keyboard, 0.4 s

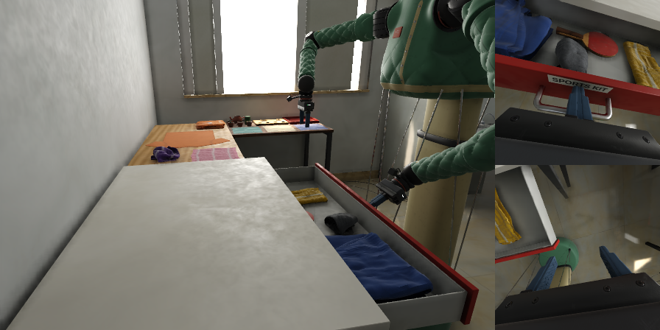R 303 302 1600, 0 100 1, -15 -1 99, 80. L 459 517 1030, -81 58 -12, -15 0 99, 0. Base. Camera 1285, -1 32 95, 100 2 0

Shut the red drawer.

L> a47 r1 s7
